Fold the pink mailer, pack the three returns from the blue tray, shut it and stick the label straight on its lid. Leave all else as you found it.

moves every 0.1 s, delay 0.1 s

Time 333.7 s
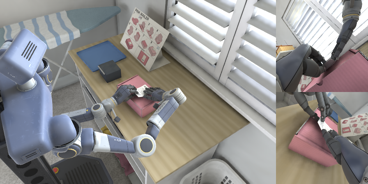C546 R521741458492599512445485582031t556604574i528644594m504657598r482646596l460623585e501702369 L493726468563549560455586476001t515462624i521445625m504446625r488449621l472448609e373746422

Ri500499500 Li500497500
Ri500499501m500491510r501497504 L499499501t500503499m500498500
Ri499499502
Rm500490511 Lt500504500i500497500m500494500r500495500l500495500
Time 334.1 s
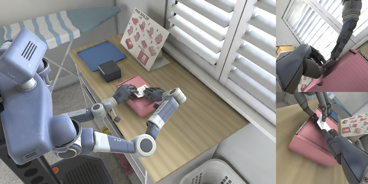C546 R521740458493599513445485582031t556604574i528644593m504656599r482646596l460623585e501702369 L493726468563549560455586476007t516465624i521442625m504444625r488446621l473446609e374746422

Ri499499503m499490511r501496504 Lt500505500i500497500r500492500l500492500
Rm499489511 L498499500t500505500i500497500l500492500
Ri499499503m499489512 Lr500496501l500495500
Lt499505500i500496500m500497500r500496501l500495500
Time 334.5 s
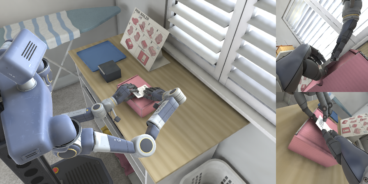C546 R521740458492599513445485582030t556604574i527644595m504655600r482645597l460623585e501702369 L493726468563549560455586476017t516471624i521439625m504438625r488439621l473437609e374746422

Ri500497504m499489512r500497504 Lt498504500
Ri500498503 L498498499t498504500i500497500r500497500l500497500
Ri500499502 L496498498e498498495
L494499496t498502500
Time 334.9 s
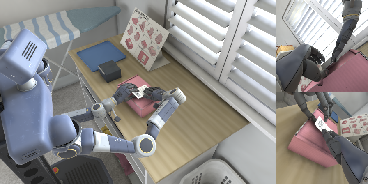C546 R521740458492599513445485582030t556604574i527643597m504655601r482644598l460623585e501702369 L493726468563549560455586476024t516475624i521436625m504436625r488435622l473433609e373745421

Ri500499501r501498502 L492499494t498499500
Ri501500500 L491500495t500496501
Rm500489511 L491500495
R500504499 L489499496t501503500i500494500m500493500r500494500l500494500
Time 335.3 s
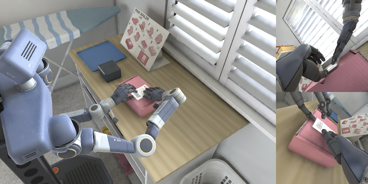C546 R521740458492599513445485582030t556604574i527644597m504655601r482645598l460623585e501702369 L489725465564549559455586476023t514473624i521435625m504435625r488435622l473433609e369745422

R500493499i500500499m500488511 L476491504t501513500i500485500m500485500r500485500l500485500
R498482497496500498500i499500500m500487512 L463482515t500521500i500478500m500482500r500479500l499479500
R488483490500500500500r500500499e503499484 L460480528t500521500i500479500m500480500r500483500l500482499e475488485
R477492483505500504500m500498501r499502498e498514471 L464481537r500487500e484491488
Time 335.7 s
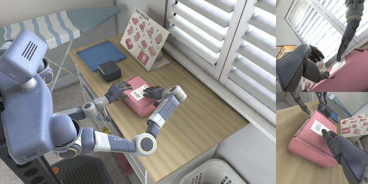C546 R520735457493599511445487582025t556604574i527644597m504643611r483643600l460623585e502701366 L478720470564549559455586476056t515489625i521416626m504419625r488416622l472413610e359742419

R472503479508500506500m500509492e491527467 L467484539l500495498e491494495
R472510480508500506500m500511490e485531469 L468487538l500497499e490500509
R480514487505500504500e487524481 L470489537e488504520
R491516496e492513494 L471492536e489504521
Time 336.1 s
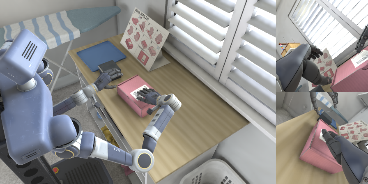C546 R509738449485596523447473580029t556604574i526644597m504652604r482645598l460623585e496713353 L464714486564549559455586477076t515499625i521408625m504408625r488407622l472406607e353741422

R498517500e495507500 L476494530e492502516
R500516500e496506501 L487497516e497501508
R500511500e497504501 L496499505e501500502
R499506499500500500500i500501499r500500499
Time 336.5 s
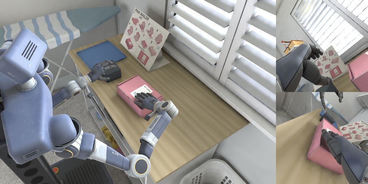C546 R508744449485596524447472580031t556604574i526644596m504655600r482646596l460623585e495716353 L456711496564549559455586477076t515499625i521408625m504408625r488407622l472406607e350742426

Ri501500499r500498501
R499503500i501500500m500497504r501498502
hold
Ri500498502m500495506r501497504
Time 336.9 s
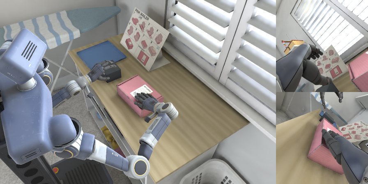C546 R508745449484595525447470580032t556604574i527646594m504656598r482647595l460623585e494716353 L456711497564549559455586476076t515499625i521408625m504408625r488407622l472406607e351742426

Ri500499501r500498503
R500497500i500498501m500494507
R500486499i500497503r501497504
R501474497i500499502m500494506
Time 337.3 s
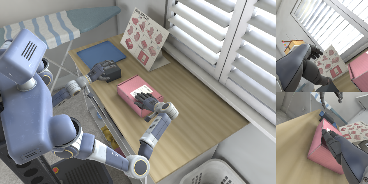C546 R508742449484596524447471580029t556604574i527643597m504652604r482645598l460623585e495715353 L456711497563549559455586476076t515499625i521408625m504408625r488407622l472406607e351742426

R504468493m500499501r500499500
R509469485i500500499m500503497r500501499e509483493
R516475473i500500499e506485485
R521482464i500500499m500502498e503490481
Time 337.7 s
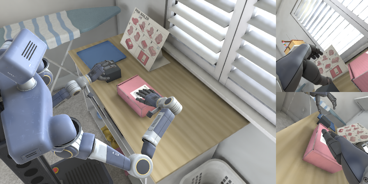C546 R512730442485596523447472580029t556604574i527643597m504653603r483645598l460623585e498709349 L456711497564549559455586476076t515499625i521408625m504408625r488407622l472406607e351742426

R523488460e501493481
R524491458e500493482
R524494458e499493483
R524496458e500492485
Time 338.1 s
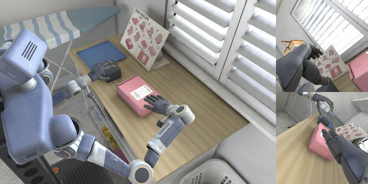C546 R523726423485596524447472580029t556604574i527643597m504653602r483645598l460623585e497706340 L456711497564549560455586476076t515499625i521408625m504408625r488407622l472406607e351742426

R524497459e500492487
R520498465e500492490
R510499482
hold
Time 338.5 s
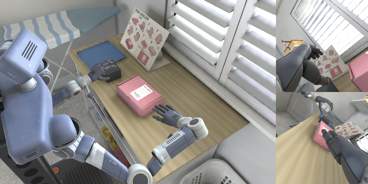C546 R531725409484596524447472580029t556604574i527643597m504653602r483645598l460623585e497703336 L457711496564549560455586476076t515499625i521408625m504408625r488407622l472406607e351742426

R498500501
hold
hold
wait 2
R498499501
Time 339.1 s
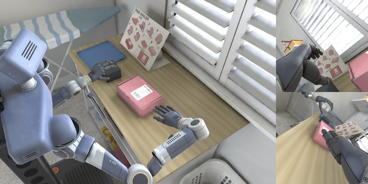C546 R531725409485596523447472580029t556604574i527643597m504653602r483645598l460623585e497703336 L457711496564549560455586476076t515499625i521408625m504408625r488407622l472406607e351742426

hold
R499500501
hold
hold
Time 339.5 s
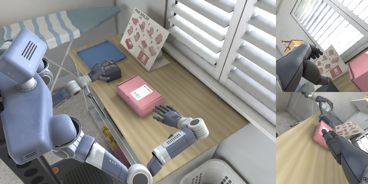C546 R531725409485596523447472580029t556604574i527643597m504653602r483645598l460623585e497703336 L456711496564549560455586476076t515499625i521408625m504408625r488407622l472406607e351742426

hold
hold
hold
hold
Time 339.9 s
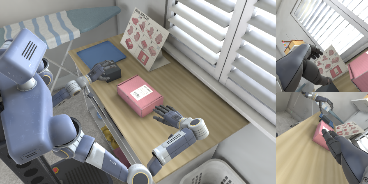C546 R531725409485596523447472580029t556604574i527643597m504653602r483645598l460623585e497703336 L456711497564549560455586476076t515499625i521408625m504408625r488407622l472406607e351742426

hold
hold
hold
hold
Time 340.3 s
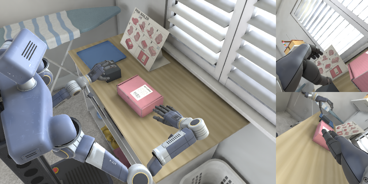C546 R531725409485596523447472580029t556604574i527643597m504653602r483645598l460623585e497703336 L457711497564549560455586476076t515499625i521408625m504408625r488407622l472406607e351742426

done
